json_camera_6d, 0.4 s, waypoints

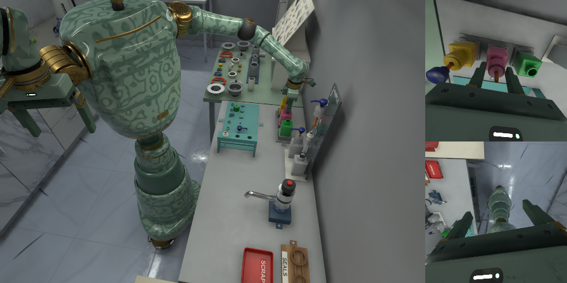R -328 -29 531, 2 69 72, -100 7 -4, 110. L 378 -174 1206, 2 69 72, -21 71 -67, 42. Base. Camera 880, -1 -69 -72
{"right": {"position": [-0.328, -0.029, 0.531], "rotation": [0.082, 0.719, -0.691, -0.996, 0.073, -0.042], "gripper": 0.110}, "left": {"position": [0.378, -0.174, 1.206], "rotation": [0.977, 0.140, -0.164, -0.214, 0.709, -0.672], "gripper": 0.042}, "base": [0.000, 0.000, 0.000]}

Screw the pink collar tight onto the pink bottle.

{"right": {"position": [-0.328, -0.028, 0.530], "rotation": [0.082, 0.719, -0.690, -0.996, 0.073, -0.042], "gripper": 0.110}, "left": {"position": [0.378, -0.174, 1.206], "rotation": [0.976, 0.142, -0.165, -0.217, 0.707, -0.674], "gripper": 0.024}, "base": [0.000, 0.001, 0.000]}
